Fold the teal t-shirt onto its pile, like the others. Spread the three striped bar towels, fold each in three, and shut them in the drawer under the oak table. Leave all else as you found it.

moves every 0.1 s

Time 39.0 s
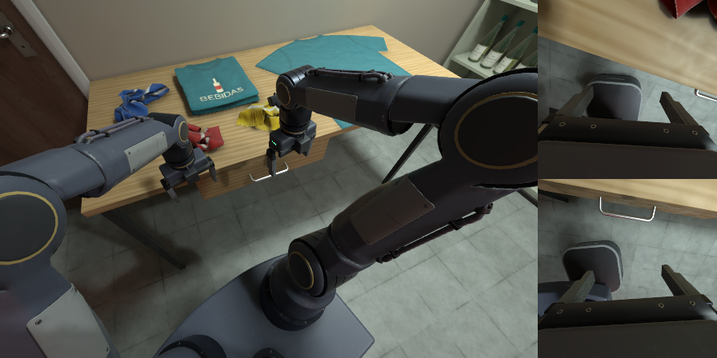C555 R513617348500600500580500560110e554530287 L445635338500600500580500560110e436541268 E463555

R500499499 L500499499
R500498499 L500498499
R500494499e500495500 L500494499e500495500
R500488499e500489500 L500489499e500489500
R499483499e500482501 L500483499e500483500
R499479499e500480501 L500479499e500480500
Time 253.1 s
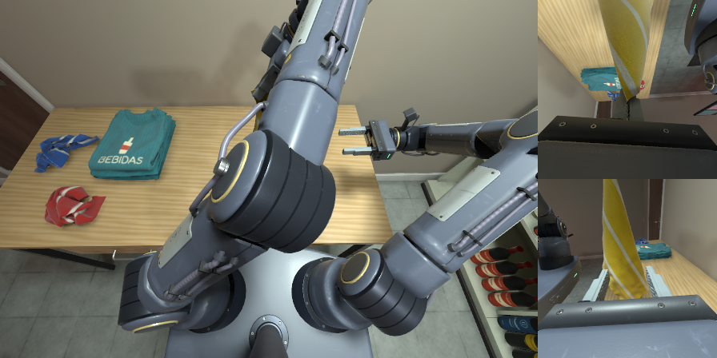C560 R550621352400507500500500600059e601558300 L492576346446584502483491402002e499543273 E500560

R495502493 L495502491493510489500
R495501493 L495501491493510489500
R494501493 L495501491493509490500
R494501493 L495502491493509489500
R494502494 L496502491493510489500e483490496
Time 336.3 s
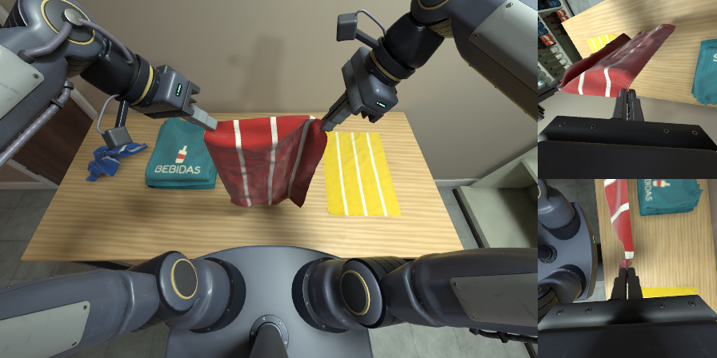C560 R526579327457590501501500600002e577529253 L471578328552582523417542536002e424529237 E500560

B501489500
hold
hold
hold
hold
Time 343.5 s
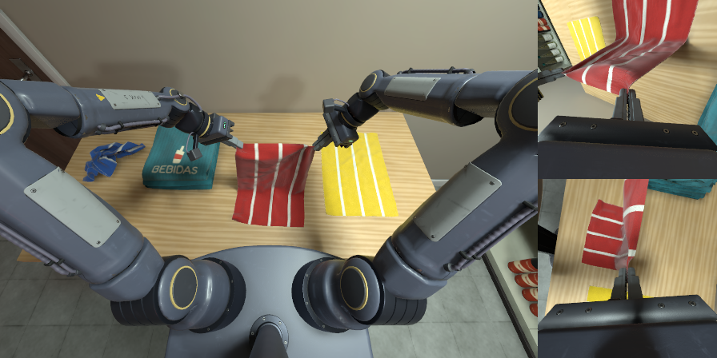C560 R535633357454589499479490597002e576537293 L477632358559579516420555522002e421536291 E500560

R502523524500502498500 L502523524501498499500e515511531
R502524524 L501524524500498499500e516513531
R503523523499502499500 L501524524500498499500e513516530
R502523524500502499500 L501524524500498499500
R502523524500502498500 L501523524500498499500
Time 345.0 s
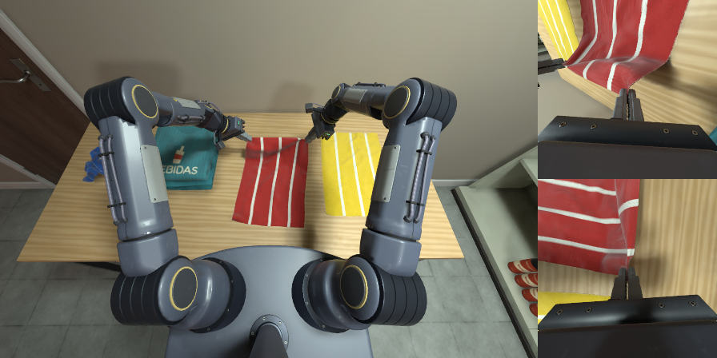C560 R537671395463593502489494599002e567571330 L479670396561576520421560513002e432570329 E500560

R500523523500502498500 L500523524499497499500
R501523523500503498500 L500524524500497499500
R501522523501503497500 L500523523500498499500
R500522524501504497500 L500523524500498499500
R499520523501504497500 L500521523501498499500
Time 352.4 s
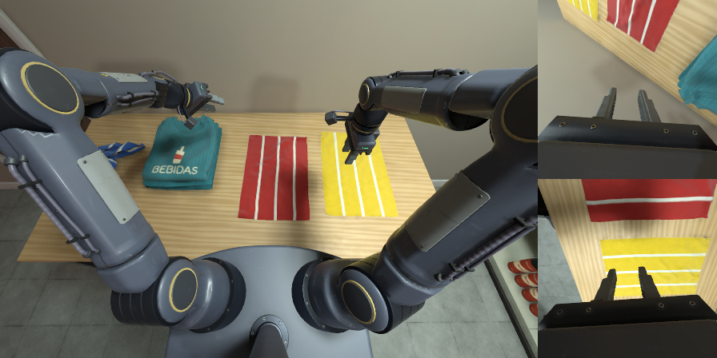C560 R558635349500600500500500600035e566531285 L455627398550566556422562496035e425542303 E500560

L483487516513485508500
L478488511512483510500
L474489505510482511500
L468491498507480513500
L465495492503479513500e500493487
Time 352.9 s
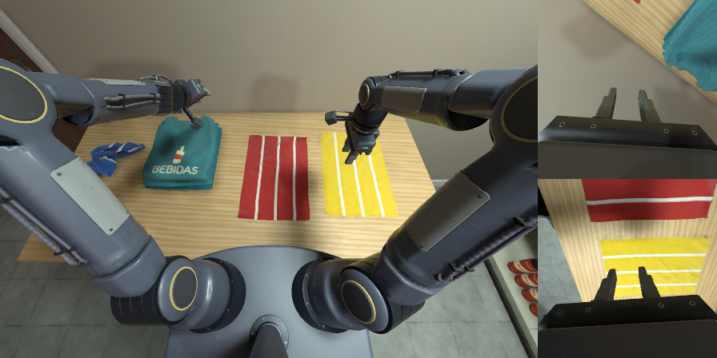C560 R558635349500600500500500600035e566531285 L442622402516561578415548480035e422539296 E500560

L461497488499476512500e501494490
L457501483495471508500e499497493
L458506481492469501500e498500498
L463511481490469495500e498503503
L472514481489471491500e498504507
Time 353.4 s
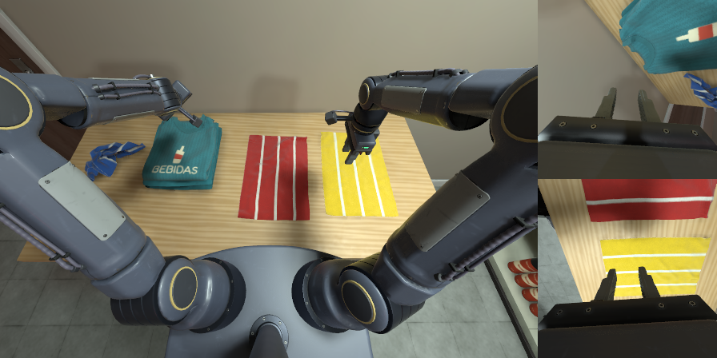C560 R558634349500600500500500600035e566531285 L422625394476571566435538435035e421537293 E500560

L481517478487472489500e497505508
L491518475486475488500e497505508
L499518472484478487500e498505507
L506516471484481486500
L511514471484483486500
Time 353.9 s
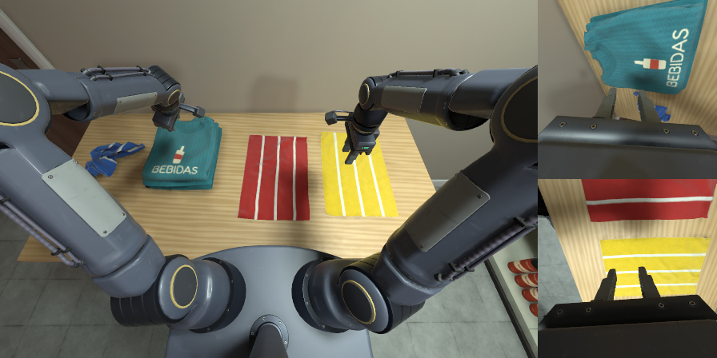C560 R558635349500600500500500600035e566531285 L420634381473590534475527407035e420539296 E500560

L516511472485486486500
L519508474486488486500
L520505478487491487500e500503505
L520503481488493488500
L519501484490494490500
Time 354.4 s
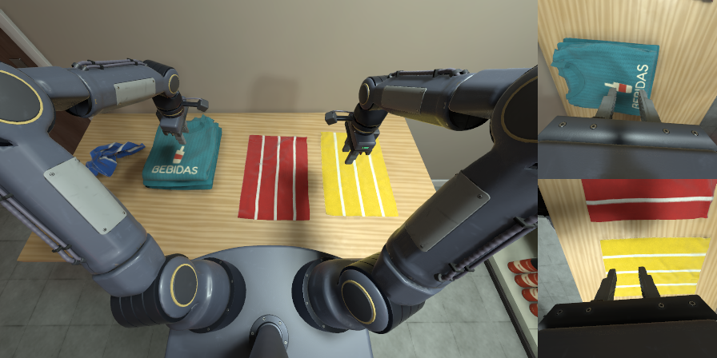C560 R558635349500600500500500600035e566531285 L430637369492599508496508400035e419541298 E500560

L516500487492496492500
L512499490494497493500
L508498493496498495500
L504498496
hold
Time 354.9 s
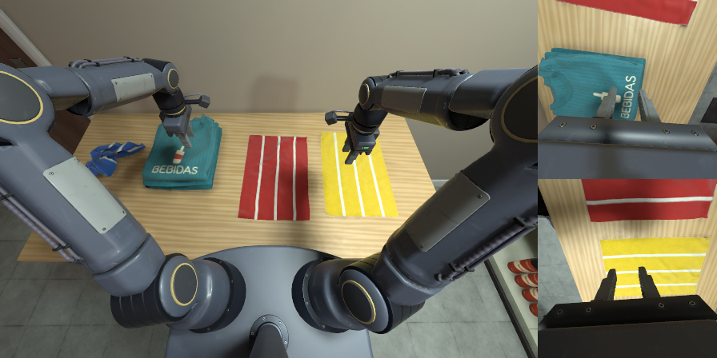C560 R558635349500600500500500600035e566531285 L434637366500600500500500400035e418542298 E500560

hold
L500500499
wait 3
B500504500
L500499499 B500510500
B500519500
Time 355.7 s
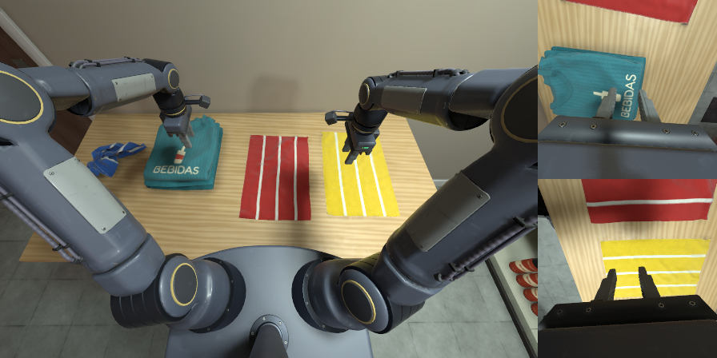C560 R558635349500600500500500600035e566531285 L434637366499600500500500400035e418542298 E500560

B500528500
B500536500
B500543500
B500550500
B500555500
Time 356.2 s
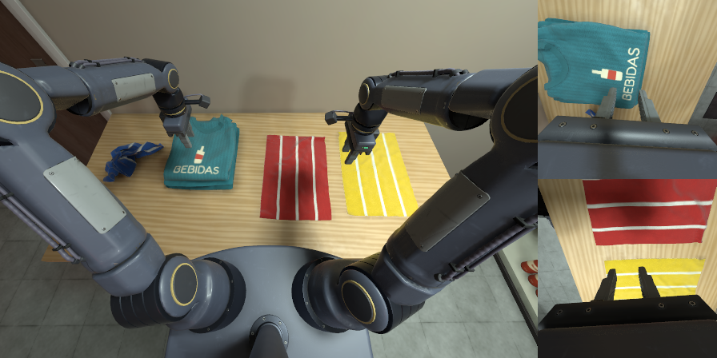C560 R558635349500600500500500600035e569531285 L434637366499600500500500400035e420542298 E500560

B500560501
B500566501
B500570500
B500572500
B500575500
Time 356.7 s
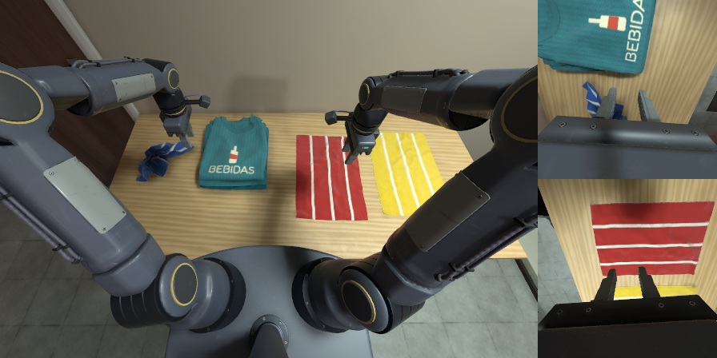C560 R558635349500600500500500600035e570531285 L434637366499600500500500400035e421542298 E500560

B501576500
B501575500
B500575501
B500571501
B500571500
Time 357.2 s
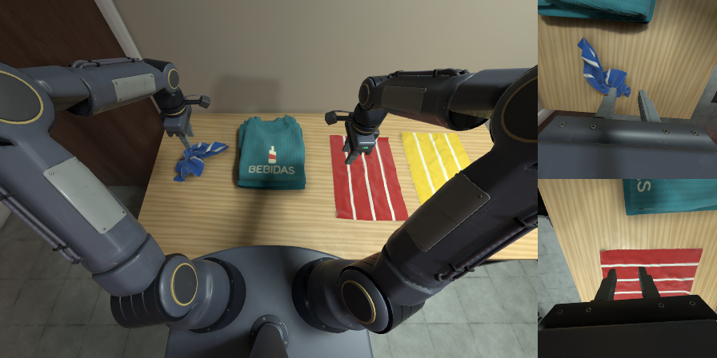C560 R558635349500600500500500600035e570531285 L434637366500600500500500400035e421542298 E500560

B500567500
B500560500
B500554500
B500547500
L502499499500500500500 B500541501
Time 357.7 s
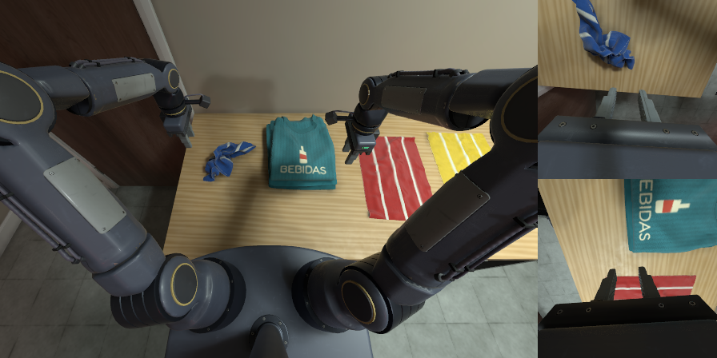C560 R559635349500600500500500600035e569531285 L435637366500600500500500400035e420542298 E500560

B500535501
B500527500
B500518500
B500509500
L503498499
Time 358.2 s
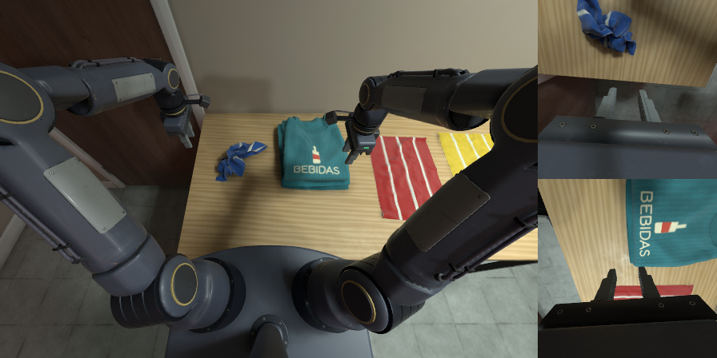C560 R559635349500600500500500600035e567531285 L435637366500600500500500400035e419542298 E500560

hold
hold
hold
hold
B505500500
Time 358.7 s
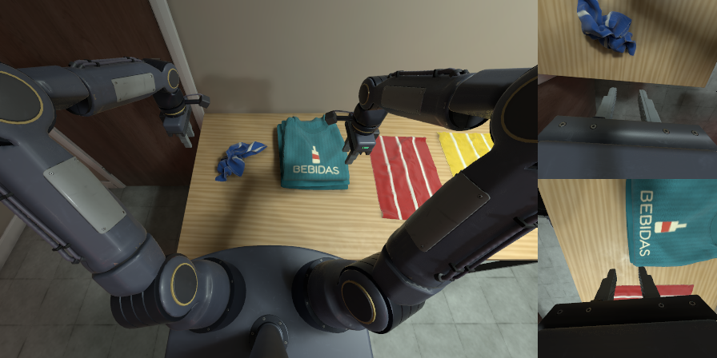C560 R558635349500600500500500600035e566531285 L434637366500600500500500400035e418542298 E500560

B518500500
B532499499
B538499499
B532499499
B517500500
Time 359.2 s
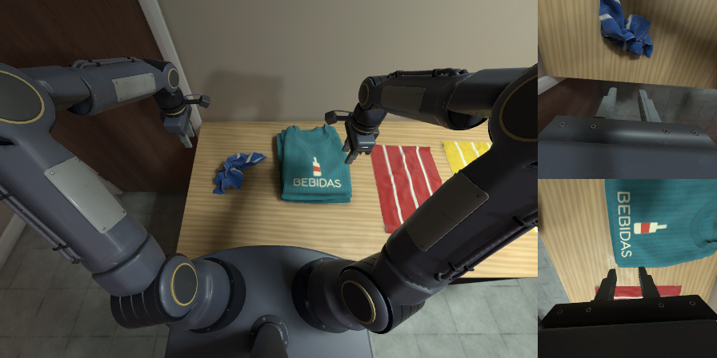C560 R558635348500600499500501600035e566531282 L434638365500600499500499400035e418542296 E500560

hold
hold
hold
hold
hold
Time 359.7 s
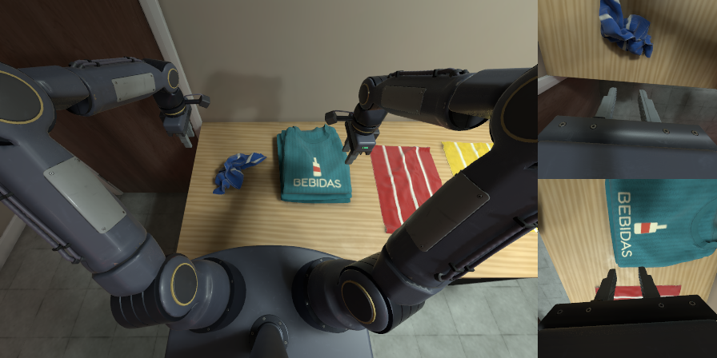C560 R558635349500600500500500600035e566531285 L434637366500600500500500400035e418542298 E500560

hold
hold
R495500503 L500500499500500499500
R488502508500499501500 L500502501500500498500
R480504515501498501500 L500504502500500497500
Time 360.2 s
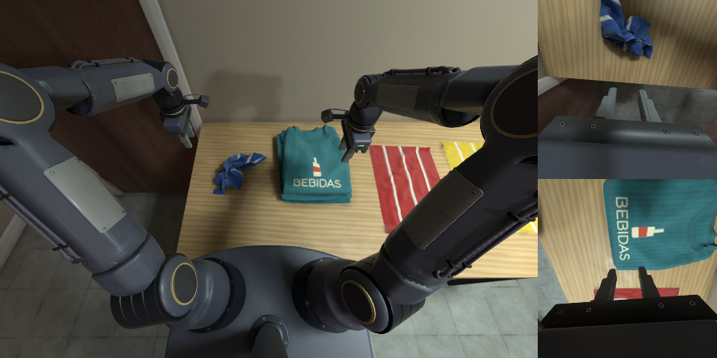C560 R555635351499600500499500600035e565531287 L434638367502600500500500400035e417542299 E500560

R475505518501498502500 L500506502500500497500
R470506521502498502500 L501507502501500496500
R467507523502498503500 L501508503501500495500
R466508524502498502500 L501509503500500495500
R466509525501498502500 L500509503500500495500
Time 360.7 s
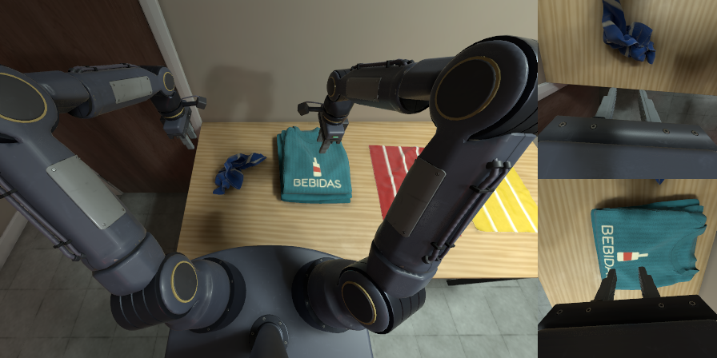C560 R539639363496600502495497600035e558535298 L435642368509600500500500400035e415545301 E500560

R467510523501497503500 L501509503500500495500
R467511523502497503500 L501510503500500495500
R467511523502498503500 L502511503500500495500
R466512523502498503500 L501511503501500496500
R468512522502498502500 L501511503501500496500
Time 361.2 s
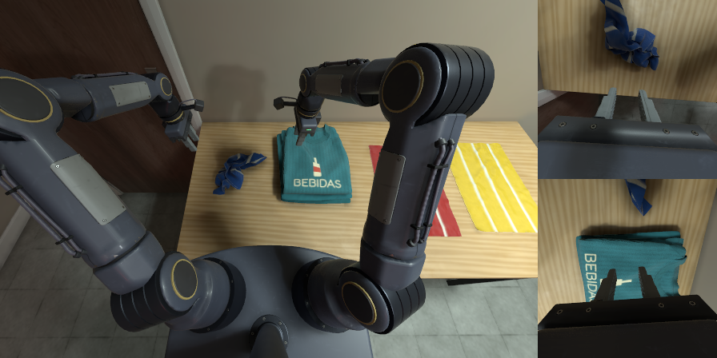C560 R522645375491600504491495599035e550543310 L435648370518598500500500400035e412549304 E500560

R468513522502498502500 L501511503500500495500
R467514522502498502500 L501513503500500495500
R468515521502498502500e478522519 L502514503500500495500
R468515521502498502500 L502514503500500496500
R468517521502499502500 L502514503500500496500
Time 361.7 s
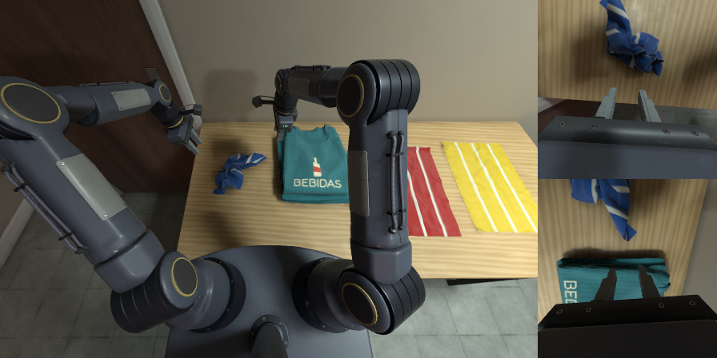C560 R505653387488599506488492599035e539554320 L436655372526597500500500400035e409554307 E500560

R470518520502499502500 L502514503500500495500
R470518519503498501500 L502515502501500495500
R472518518503498501500 L502515502501500496500
R475517515 L503513502500500496500
R481513512501500502500 L502511502
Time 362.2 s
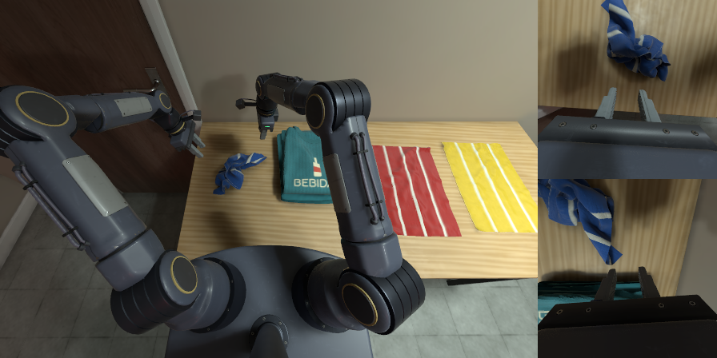C560 R491663396486599509486489598035e530567327 L436663374533594500500500400035e406561311 E500560

R486509508 L501508501500500498500
R494504504501500501500
L501500499
R501499499
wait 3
R502499499
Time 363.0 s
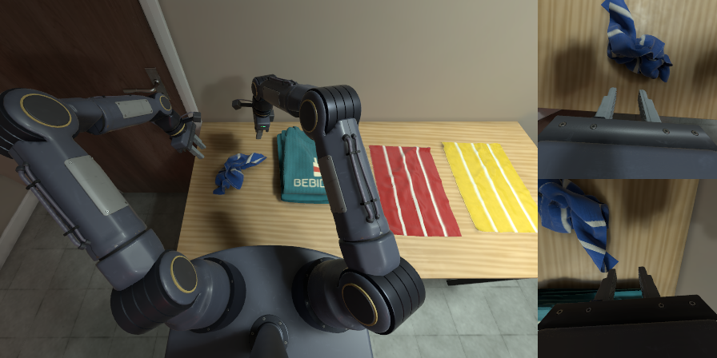C560 R488665398485598510486488598035e527572329 L437664374535594500500500400035e405563312 E500560

R502499500 L502499500
hold
hold
hold
R502500499 L503499499500497500500
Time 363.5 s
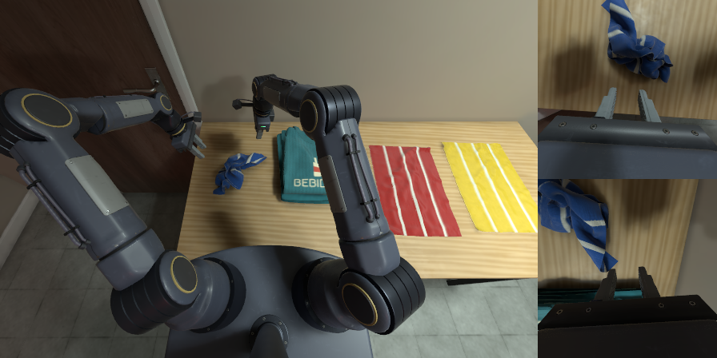C560 R488665398485598510486488598035e528572329 L437664375535594500501500400035e405563312 E500560

R503501499499501500500 L505499499499494501500
R504503499 L508499499497491501500
R504505499498502500500 L511499499496489501503
R504507499497502499500 L512500499496487501500
R504508498497503499500 L513500500496485501504
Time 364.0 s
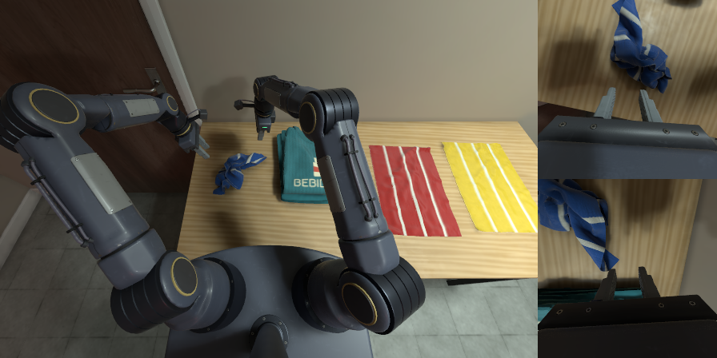C560 R489667399486599506489492599035e528574330 L441665375533594501519494402039e408561313 E500560

R504510498497503500500 L513500500495484502500
R503510498497503500500 L513501500495484502500
R503512498497503500500 L514501499495484501500
R503513498497503499500 L513502499495484501503
R503513498497503499500 L512502500495484502500
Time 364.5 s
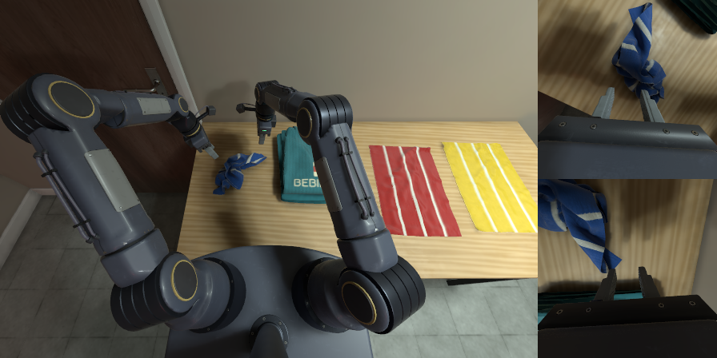C560 R491674398488599502494498600035e527580332 L447666375530595502547487413042e415559315 E500560

R502514497497503500500 L513502500496484502500
R502514498498503500500 L513502499496484501500
R501515497498502500500 L513503499496485501500
R501515498498502499500 L512504499495486501500
R501517497498502500500 L513505500496489501503
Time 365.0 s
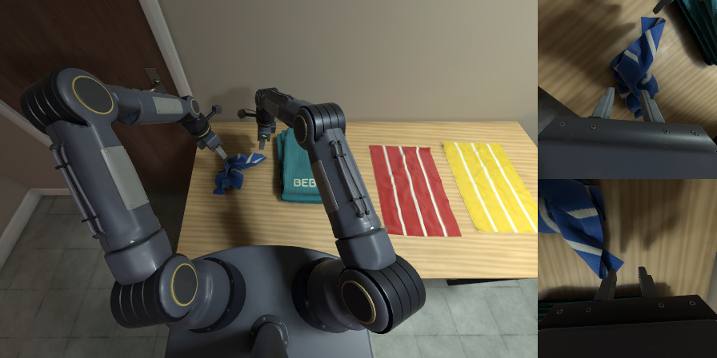C560 R491682397488599498499502600035e526587334 L454668375528596502568482429042e422558318 E500560

R501519497499502500500 L513509500498494501500
R500521495 L513513499
R499520495 L512517499
R499518496 L510518499
R500514496 L508517499
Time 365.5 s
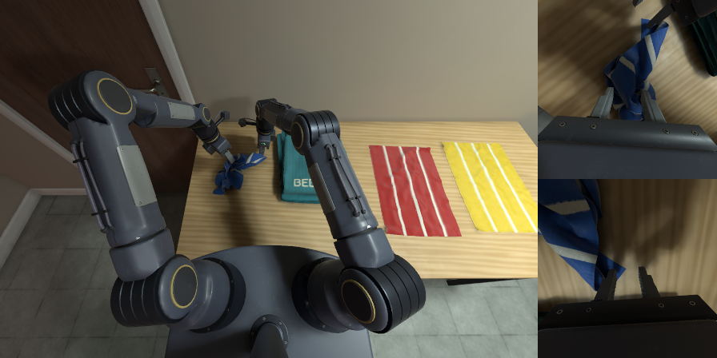C560 R490692396488599497500503600035e525593335 L459676375527596501571481432045e426562322 E500560

R500510496 L506516500
R500505497 L504513499
R500504497 L503510499
hold
hold
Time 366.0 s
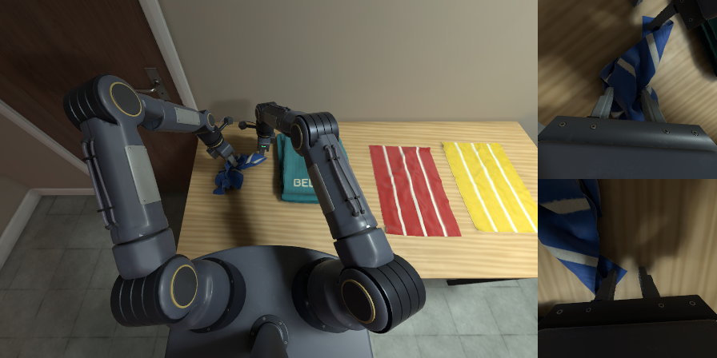C560 R490694395488599497500503600035e525594336 L461681376527596502571481432045e427566325 E500560

L500499500
hold
R501502498500500500495 L501499499500500500494
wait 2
L500499499
R500502498500500500497 L500499499500500500495
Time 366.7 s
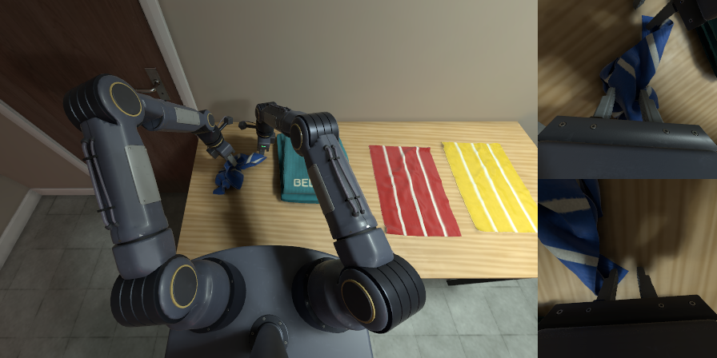C560 R490694395488599497500503600030e525594336 L461681376527596502571481432039e427566326 E500560

hold
R501502497500500500496 L501499499500500500494
R501502496
R501502496500500500497 L501500499500500500495
R501502495
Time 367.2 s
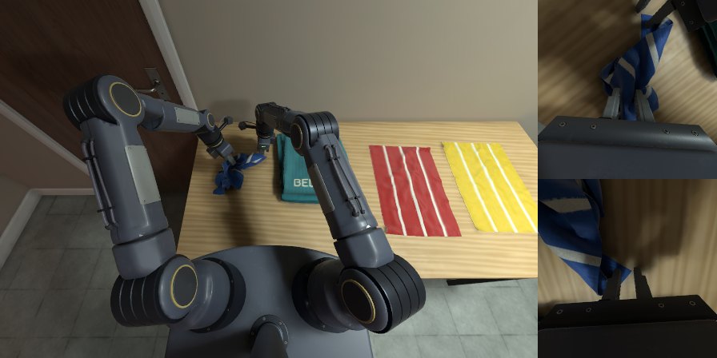C560 R490694395488599497500503600020e525594335 L461681376527596501571481432023e427566326 E500560

R501502496500499500496 L501499499500500500495
R500502496
R500502496500500500497 L501499499501500500495
hold
R501502496500500500494 L500499499500500500493
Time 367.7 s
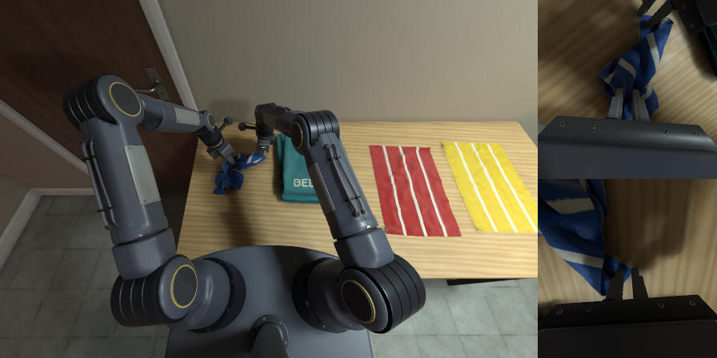C560 R490694394488599497500503600013e525593335 L461681375527596502571481432013e427566325 E500560

R501502495500500500494 L500499500500500500493
R501503496500500500495 L501499500500500500495
R501503495 L501499499
R501503494
R501503493
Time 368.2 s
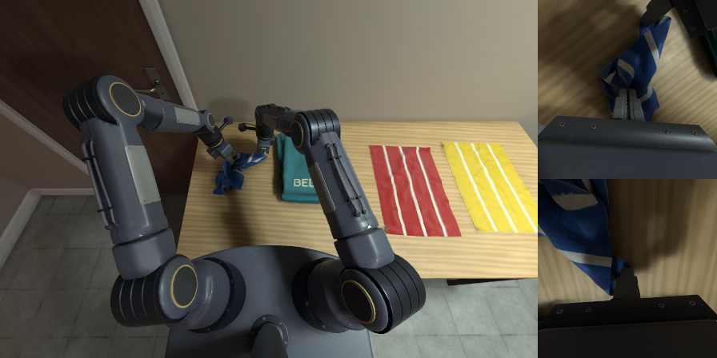C560 R490694392488599497500502600000e525591335 L461681376527596502571481432003e427566325 E500560

R501503493
hold
hold
hold
R501499497
R501496498
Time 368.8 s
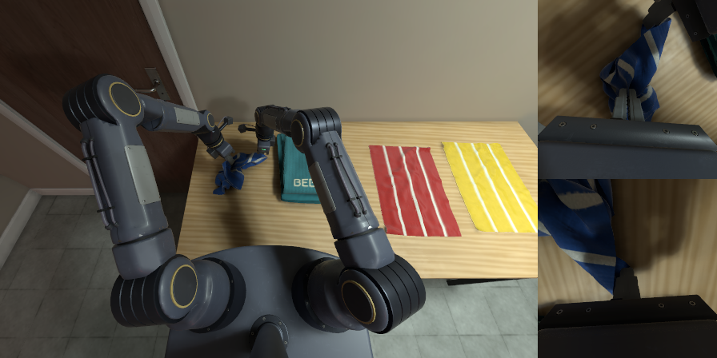C560 R490694391489599497500503600000e525590335 L461681375527596502571481432003e427566325 E500560

R500493499
R500491500500500500510
R501493501499500499509
R501497503498500497517
R501499504498500496500 L501500499
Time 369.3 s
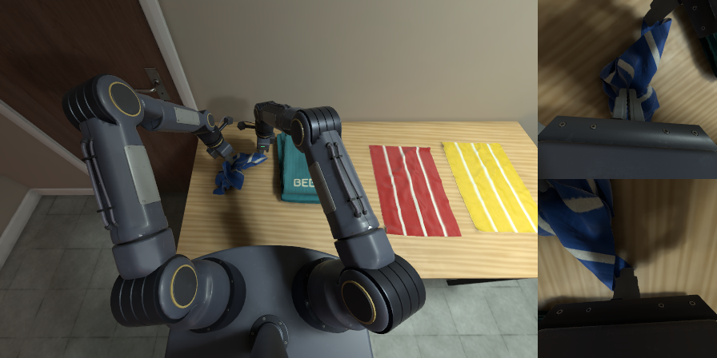C560 R490691392490599496500504600000e524590334 L461681375527596502571481432003e427566325 E500560

R500499504498500496526
R501499504498499496500
R501499504498499496513
R501499504498500496500
R500499504498500496500
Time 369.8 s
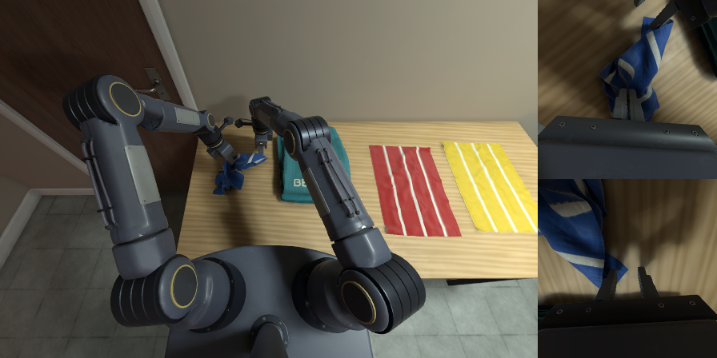C560 R490691395498600492500508600033e521598335 L461681375527596502571481432003e427566325 E500560

R501501501
R501502499
R501503498
R501503497
R501503497
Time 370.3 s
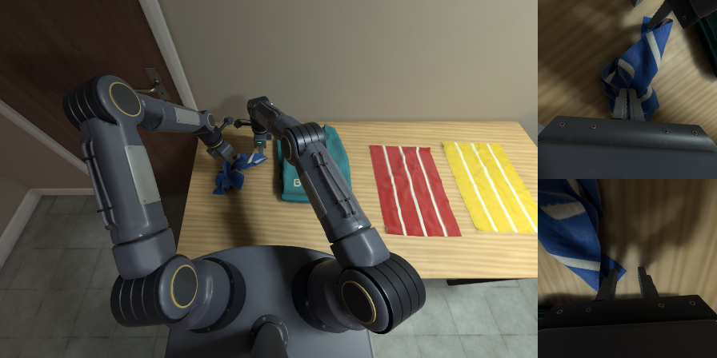C560 R490692395500600490500510600033e520602335 L461681375527596502571481432003e427566325 E500560

R501502498500500500500
R500503498
R501503499
R501503498
R501502498
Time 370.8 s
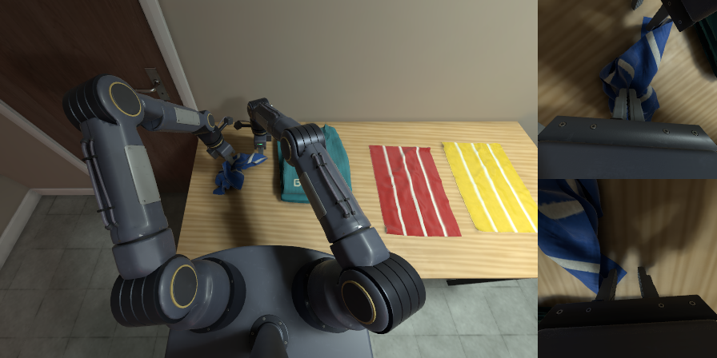C560 R490694395500600490499510600033e519603335 L461681375527596502571481432003e427566325 E500560

R501503498
hold
hold
R501501497501500500500
R501499496502500500500
R501496496502500500500
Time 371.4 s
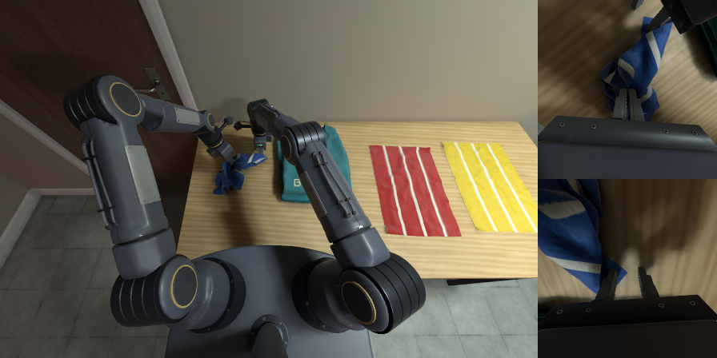C560 R490694395500600493500507600034e519601334 L461681375527596502571481432003e427566325 E500560

R501495496502500500500
R500496496502500500500
R500500495
R501502497
R501503499
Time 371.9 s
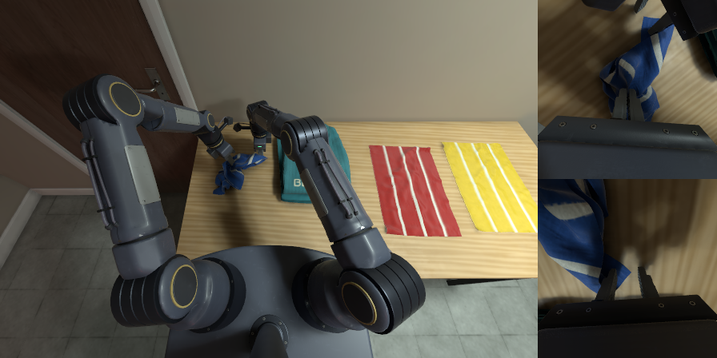C560 R490693393500600495500505600033e519596334 L461681375527596502571481432003e427566325 E500560

R501503499
R501502499
R501502499500500500496
hold
hold
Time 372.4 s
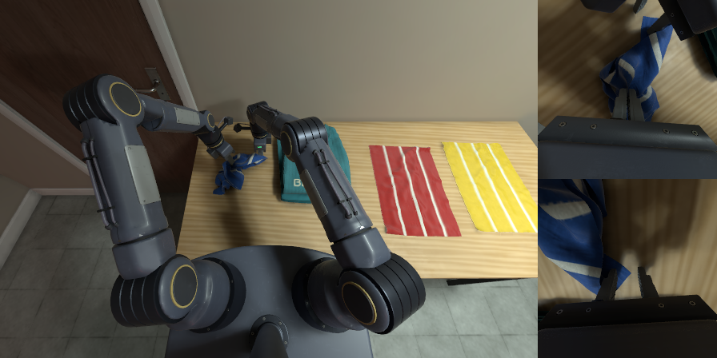C560 R490694394500600495500505600029e519597334 L461681376527596502571481432003e427566326 E500560

hold
R501502498500500500496
hold
R501502497499500500496
R501502497498500500500
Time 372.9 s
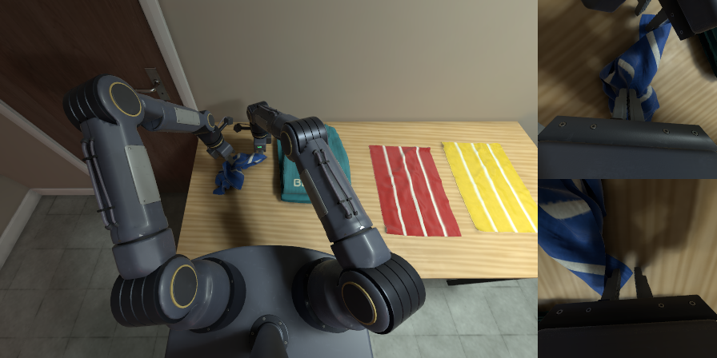C560 R490694394500600495500505600022e519597334 L461681375527596502571481432003e427566325 E500560

R501502497498500500495
R501502497498500500500
R501502497498500500496
R501502496497500500500
R501502496497500500493
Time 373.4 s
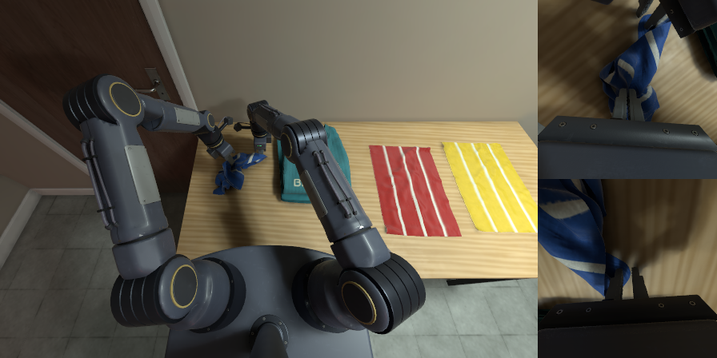C560 R490694394500600492500508600014e519600334 L461681375527596502571481432003e427566325 E500560

R501502497496500500493
R501502497496500500495
R501502497496500500500
hold
R501503497
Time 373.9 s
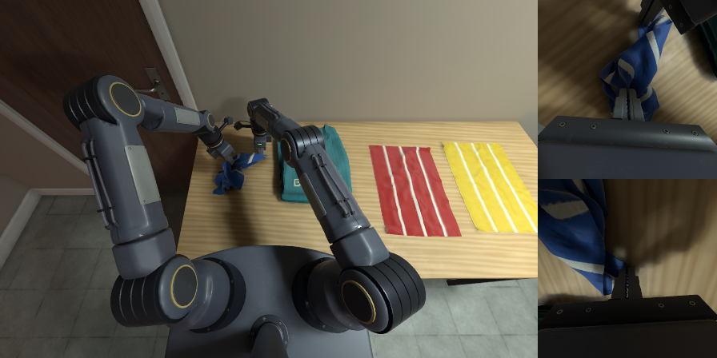C560 R490694393500599487500513599002e519605335 L461681375527596502571481432003e427566325 E500560

hold
hold
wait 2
R501497497501502501500 L499496499501500501500
R501490497504504502500 L496493498502500501500
R501479498507506504500 L494488498504501501500
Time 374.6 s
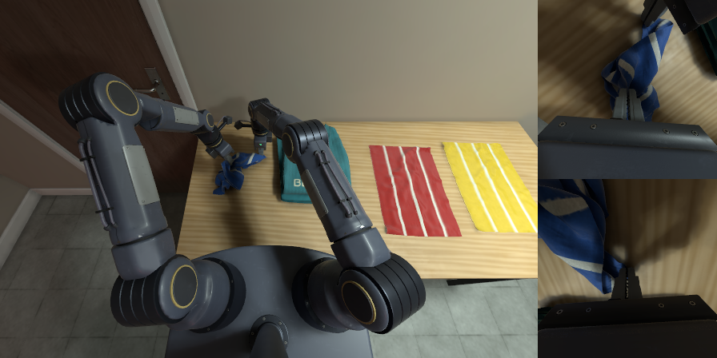C560 R490692393498599490503510599002e520600335 L460680375526596503571483431003e427564324 E500560

R501471498509507505500e506451494 L492486497505502501500
R500467497510509505500e506450490 L491483497506503501500
R500468496509512505500e505454486 L490483496505503501500
R501469494506515506500 L489483496503504500500
R501472492501517506500 L490483496501505499500
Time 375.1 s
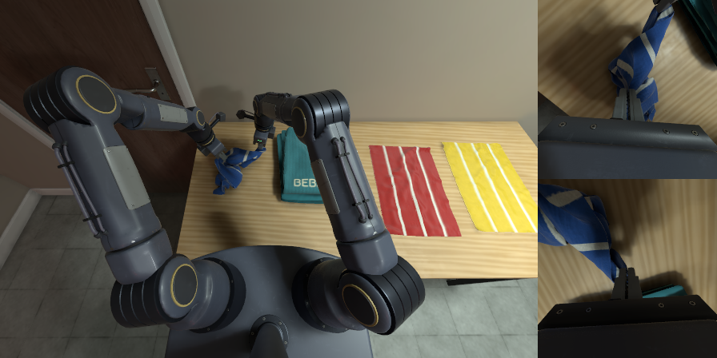C560 R490676391488599505523498597001e524575329 L455671374526596509567489426003e423558318 E500560

R500474492498518505500 L490484495501505498500
R500475491497518505500 L490484494501505498500
R500475489498519505500 L490485493500505498500
R500476488498519505500 L491484493500506498500
R499478487498518505500 L491485493500506497500
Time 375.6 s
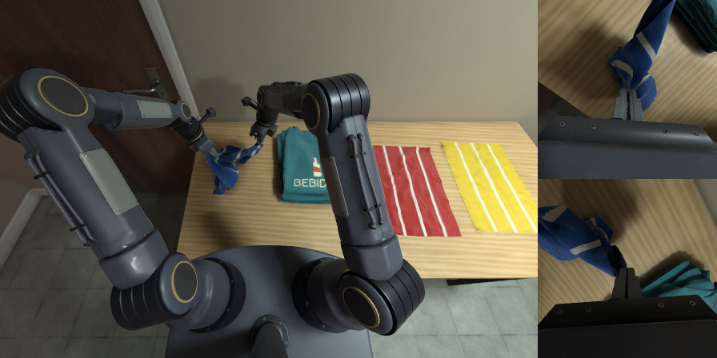C560 R490664386481598507554505584001e527563324 L449664371530595507559487420003e416554312 E500560

R500479487498518505500 L491485493500505497500
R500478487498519505500 L492484493500505498500
R500477487497519505500 L493483492500505498500
R499477487496518505500 L494483492501505498500
R500478487495517504500 L494484492501505499500
